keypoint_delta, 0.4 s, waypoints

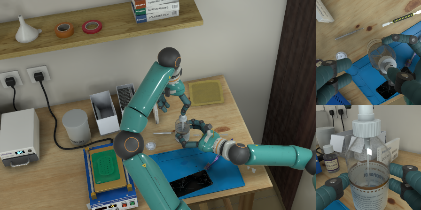R 17 1215 1004, -76 17 63, 63 0 77, 46, tips 0 -31 145, 12 33 146, -12 32 146. L -16 1113 1023, 3 100 0, 91 -2 -42, 47, tips 0 34 147, 12 -30 147, -12 -30 147. Camera 1315, -5 73 68, 100 7 0

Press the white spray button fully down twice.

R501494499509498512489498489t500532487i500474492m500474492 L503484501489501503497497499t500500501i500499500m500500500
